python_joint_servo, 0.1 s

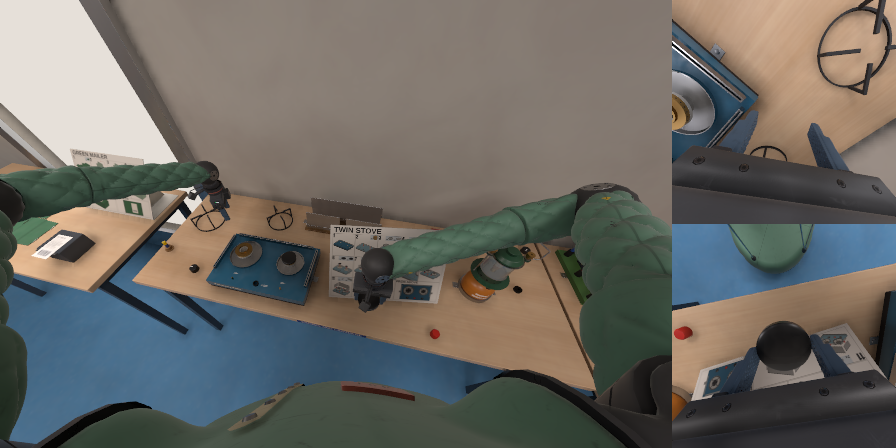R joints 71 46 -113 134 -127 75 -70, 432 -133 145, -1 0 -100, 25 97 0, 71. L joints 82 48 -112 76 92 -62 -46, 869 432 140, 0 -1 -100, 97 25 -1, 70. Torso joints 882. Base. Head -4 49. Camera 144 -3 858, 65 -5 -76, -7 -100 0
right.servo_j([1.234, 0.810, -1.967, 2.347, -2.209, 1.312, -1.220])
right.gripper.move(0.071)
left.servo_j([1.439, 0.832, -1.947, 1.335, 1.601, -1.079, -0.803])
left.gripper.move(0.070)
torso.move(0.882)
base.move(0.000, 0.000, 0.000)
head.move(-0.068, 0.848)

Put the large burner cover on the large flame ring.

right.servo_j([1.242, 0.677, -1.910, 2.297, -2.144, 1.357, -1.166])
right.gripper.move(0.061)
left.servo_j([1.395, 0.787, -1.908, 1.134, 1.657, -1.092, -0.818])
